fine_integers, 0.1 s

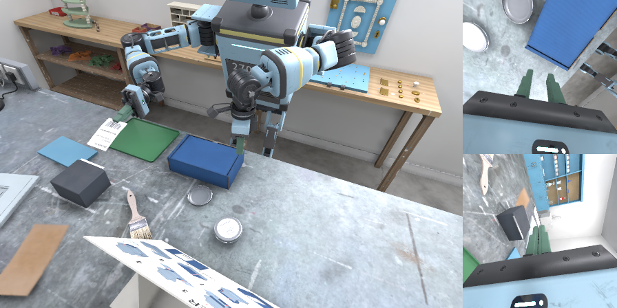R 666 -270 187, 99 -1 -16, 16 0 99, 0. L 591 135 162, 0 0 -100, -96 -29 0, 28. Base. Camera 1161 338 698, -67 -28 -69, -40 92 2
66595,-27045,18661,13325,13168,11225,3,59075,13510,16159,25231,-18711,-39,2839,0,0,0

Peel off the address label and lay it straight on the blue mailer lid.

64087,-21051,18544,14120,14131,10591,34,59096,13539,16180,25230,-18710,-29,2838,8,10,-1
